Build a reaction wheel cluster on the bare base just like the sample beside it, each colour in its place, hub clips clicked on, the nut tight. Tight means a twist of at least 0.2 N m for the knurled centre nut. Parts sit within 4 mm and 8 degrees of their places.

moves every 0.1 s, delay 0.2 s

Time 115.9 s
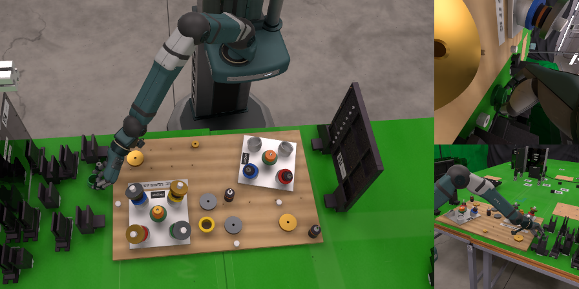C561 R419857407425566493509500400023t515519624i515571626m506544574e497764492

Rt500505499m500500497
Rt500507499i500493499
Rm500500497
Rm500500497
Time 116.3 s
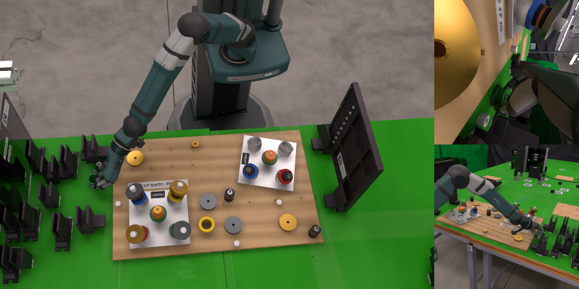C561 R419857407425566493509500400022t515519624i516569625m506544573e497764492

Rm500500497
R500499500
R500498500m500500497
R500497500
R500494500
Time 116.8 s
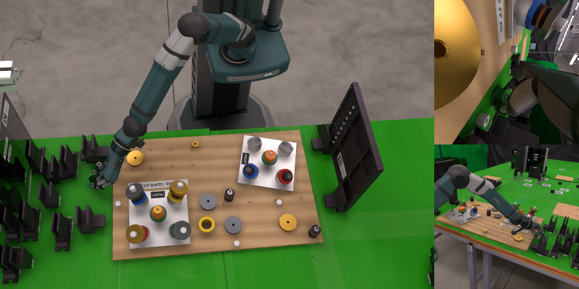C561 R419857407425566493509500400021t515520624i515569626m506544568e497764492

R500492500
R500490501
R500489501
R500489500
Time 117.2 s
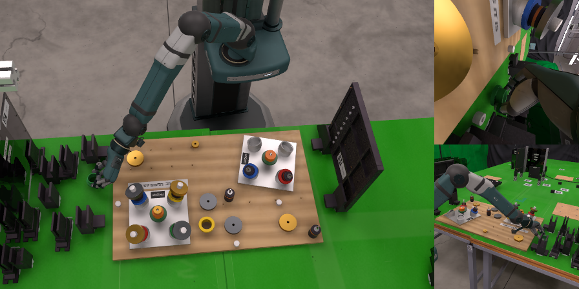C561 R419855407425566493509500400021t515520624i515568626m506544566e497763493

R500489500
R500493500
hold
hold
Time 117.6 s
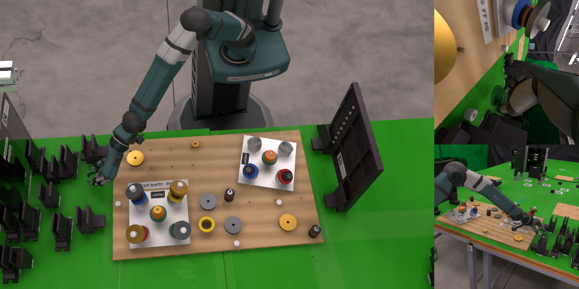C561 R419851407425566493509500400021t515520624i515568626m506544566e499761494

R505490502501501497500
R511479504501503493500
R516473505500504490500
R518473505499505489500
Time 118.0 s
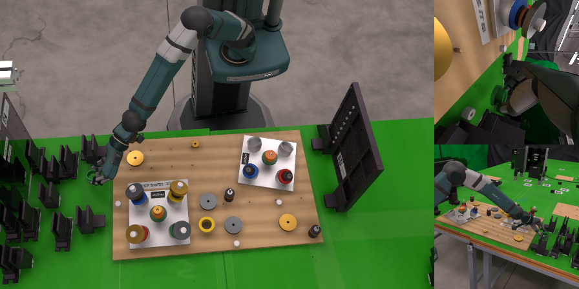C561 R420848408426567494508500400020t515520624i515568626m506544566e499759495

R519476506499505489500
R521479507499506489500
R521482507498506489500
R521484506497506490500
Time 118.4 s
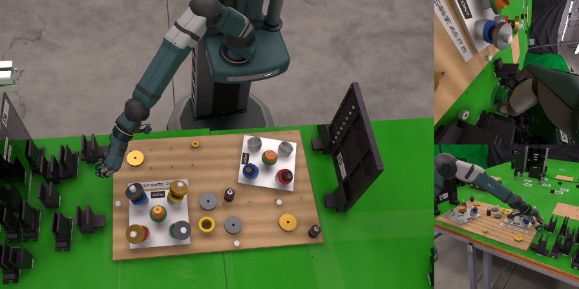C561 R428838410437578497501498400020t515520624i515568626m506544566e505752501

R522488506497506490500
R523490507498506490500
R523492507498507489500
R523494507497507490500
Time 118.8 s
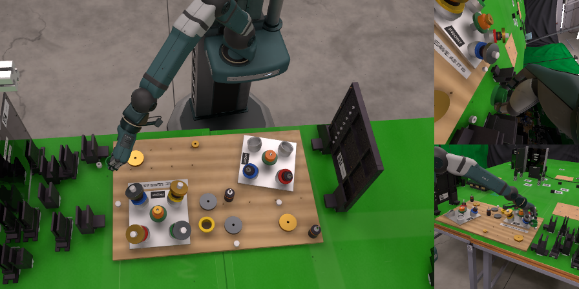C561 R438831413449586499491494401020t515520624i515568626m506544566e511747506

R523496507497507490500
R523497506497507490500
R523497506498507490500
R523498507498507490500
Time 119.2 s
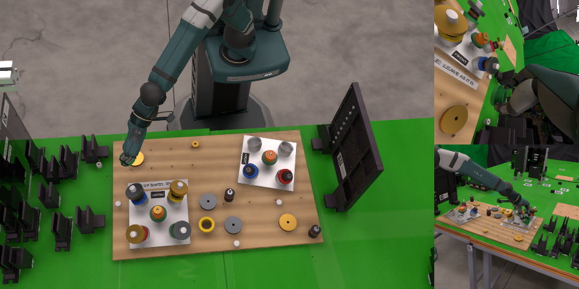C561 R448829415463593499480491402020t515521624i515568626m506544566e516744511

R524497507498507490500
R525498507498507490500
R524498506498507490500
R524499505498507490500
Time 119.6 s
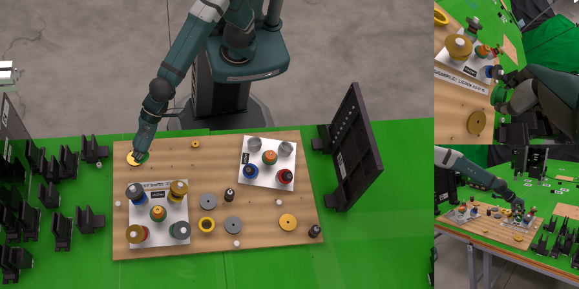C561 R459828418477597498468491406020t515521624i515568626m506544566e520741515

R525500505498507490500
R526499504498507490500
R526500503498507490500
R527501502497507490500
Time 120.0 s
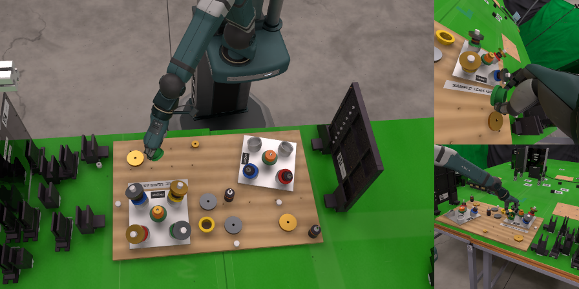C561 R470827420490599496457492410020t515521624i515568626m506544566e524739519

R527503502497507491500
R527503501496507491500
R527504499495508491500
R528504498495507491500
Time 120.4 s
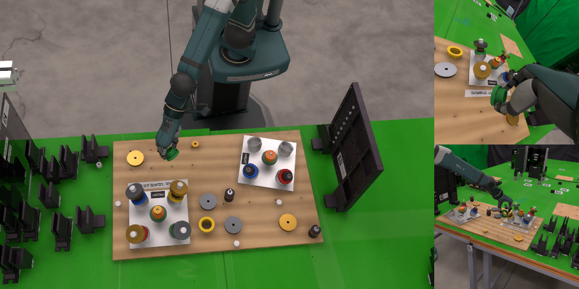C561 R482828421504600492447495416020t515521624i515568626m506544566e528738522

R528505498495506491500
R527506497495506491500
R528506496494506491500
R528507495493506491500
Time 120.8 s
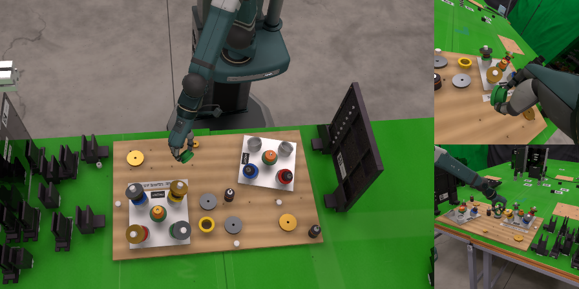C561 R494830420515597483437496422020t515521624i515568626m506544566e530737525

R528507495493506491500
R528508495494505491500
R528511495494504491500
R529514494493503491500
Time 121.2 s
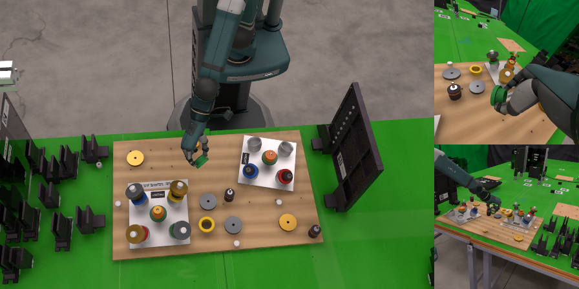C561 R505832417526592471430497429020t515521624i515568626m506544566e532737525

R526517495494502493500
R522520496496501494500
R518522497497500496500
R514522498498499498500
